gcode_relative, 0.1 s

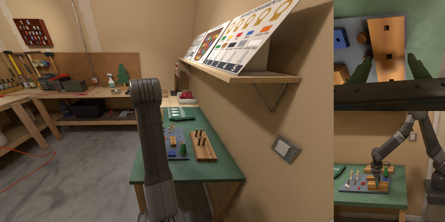R 540 74 77, 0 1 -100, -1 100 1, 70. Base. Camera -77 -1 693, 88 -2 -47, -2 -100 0

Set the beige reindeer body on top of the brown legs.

G91 G1 X-0.1 Y0.2 Z-3.9
